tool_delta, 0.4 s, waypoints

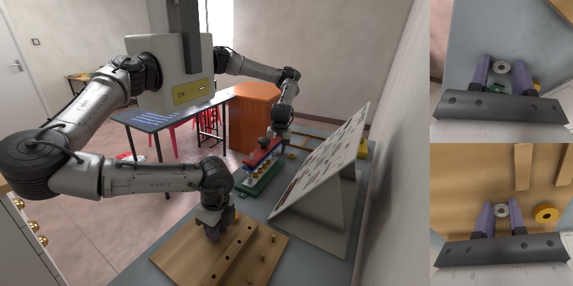R -13 452 367, -1 100 0, 58 1 81, 25. L 256 460 784, 0 100 0, 95 0 -31, 38. Base. Camera 472, -2 47 88, 100 4 0

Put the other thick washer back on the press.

R500500500500500501476 L500500500500500500462 B500500500
